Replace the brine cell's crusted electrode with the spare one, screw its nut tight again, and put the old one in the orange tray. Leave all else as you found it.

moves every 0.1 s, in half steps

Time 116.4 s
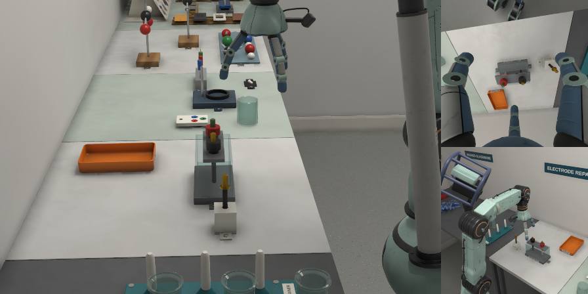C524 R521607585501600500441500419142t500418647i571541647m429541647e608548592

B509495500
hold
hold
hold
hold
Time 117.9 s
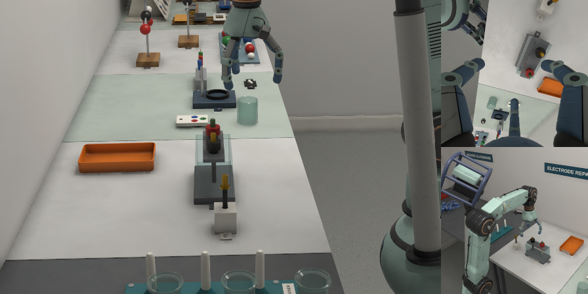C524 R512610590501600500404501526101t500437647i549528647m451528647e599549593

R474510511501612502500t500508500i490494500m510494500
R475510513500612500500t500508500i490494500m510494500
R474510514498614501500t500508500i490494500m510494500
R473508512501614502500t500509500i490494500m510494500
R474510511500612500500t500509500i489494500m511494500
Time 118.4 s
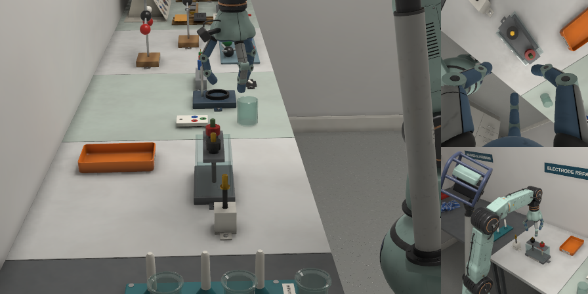C524 R506612593501600500467500594073t500449647i536520647m464520647e592550593

R474510511500614500500t500511500i490494500m510494500
R473512512501614502500t500512500i495497500m505497500
R473514512501614502500t500512500i496498500m504498500
R475520513500614500500t500506500
R475528513500614500500t500509497i486492495m514492495
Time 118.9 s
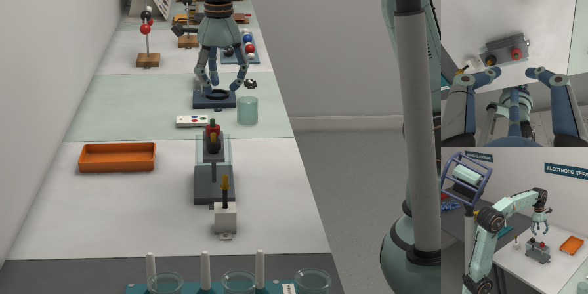C524 R498617597501600500576499565046t500466647i525515647m475515647e585552593

R474542511501604502500t500505500i499500500m501500500
R480552509501586502500t500509498i491495496m509495496
R487548505500554500500t500500501i506503502m494503502
R495534503500522500500
R500518500
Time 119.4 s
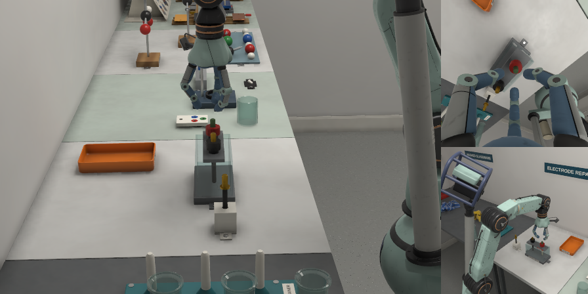C524 R494628598501600500599499517040t500471646i524513646m476513646e580554594

hold
Rm499501500
hold
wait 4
R501508502
R501518502500502500500
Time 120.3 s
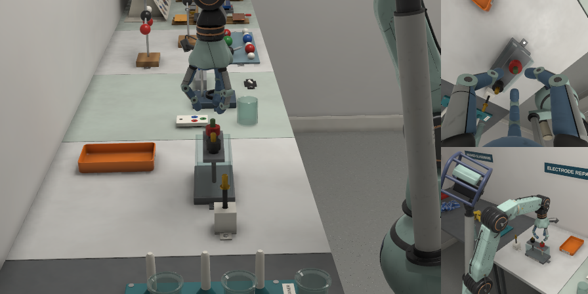C524 R494629598500600500598500517042t500470646i525514647m475515647e580554594

R503532501
R503544501
R503546501
R501540502
R500530500
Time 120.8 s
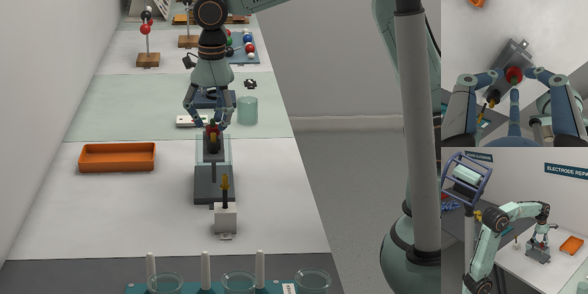C524 R495639598501600500599499516042t500470646i525514647m475515647e578555594

R500522500
R500512500
hold
hold
hold
Rt500510500i495498500m504498500
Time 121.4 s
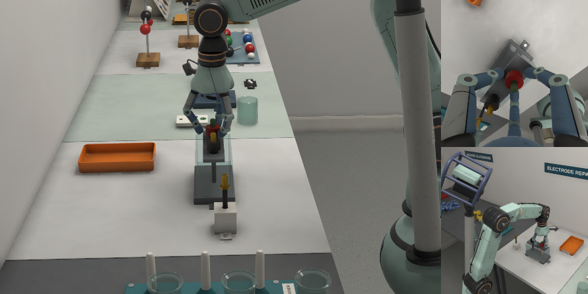C524 R495643598500600500599500516042t500470646i525514647m475515647e578555594

R500500500500498500500
R500500500500496500500t500505500i495497500m504498500
R500500500500496500500i495497500m504497500
R500500500500494500500t500499500m504497500
R500500500500490500500t500505498i494497497m505497498
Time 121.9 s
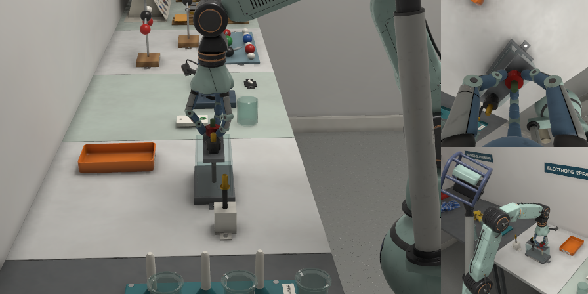C524 R495642598500600500598500521029t500477647i519511647m480511647e578555594

R500500500500478500500t500516493i482489489m518490490
R500500500500462500500t500525487i472483480m528484481
R500498500500442500500i472483480m529485480
R502498499500424500500i473483481m529486482
R502498499500406500500
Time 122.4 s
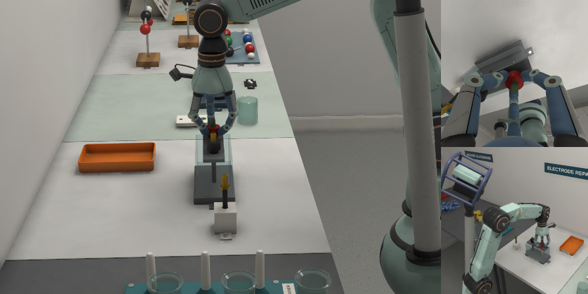C524 R495643598500600500574500567025t500480646i517510646m481509645e578555594

R501498502500394500500m528487482
R501498502500388500500
R501498502500390500500
R501498502500390500500
R501498502500388500500
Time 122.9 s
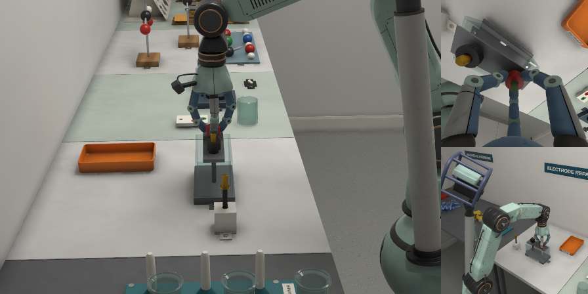C524 R495643598500600500490500599025t500480646i517510646m481509645e578555594

R501498502502388499500
R501498502503388501500
R501498502500388500500
R501498502500390500500
R499498503500388500500
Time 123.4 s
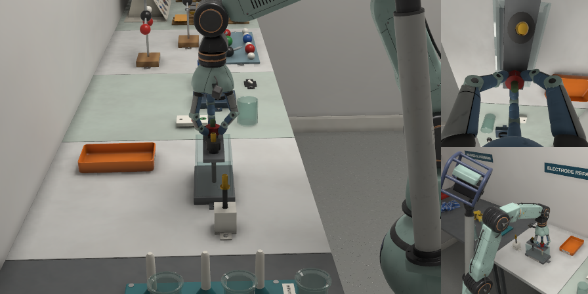C524 R495643598500600500405500530025t500480646i517510646m481510645e578555594

R499498503503390501500
R499498503503388501500i472484481m528488482
R498498501500388500500
R498498501500390500500
R498498501500388500500
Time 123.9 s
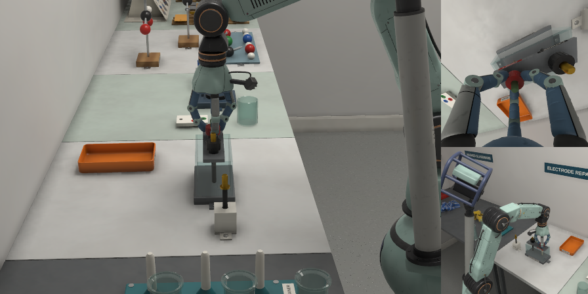C524 R495643598500600500420500440025t500480646i517510646m482510645e578555594

R498498501503388501500
R498498501501388502500
R500498500500388500500
R500498500500390500500
R500498500501388502500
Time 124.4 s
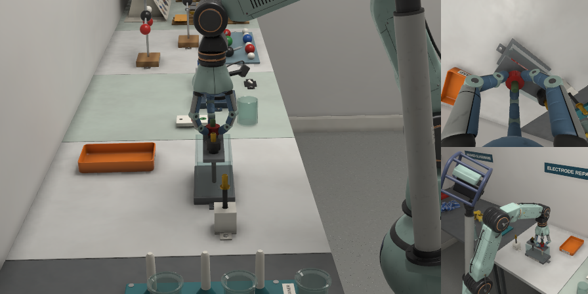C524 R495642599500600500524500403025t500481645i517511646m482510645e578555594

R500498500501388502500
R500498500502390499500
R500498500502392499500
R502498499500406500500
R502498499500422500500
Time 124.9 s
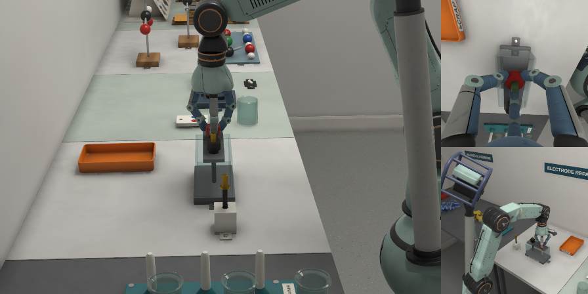C524 R495642598500600500593500464025t500480646i517510646m481510645e578555594

R502498499500456500500
Rm529488482
R502498499498498501500
hold
hold
R502498499500502500500t500517492i478488487m522491488
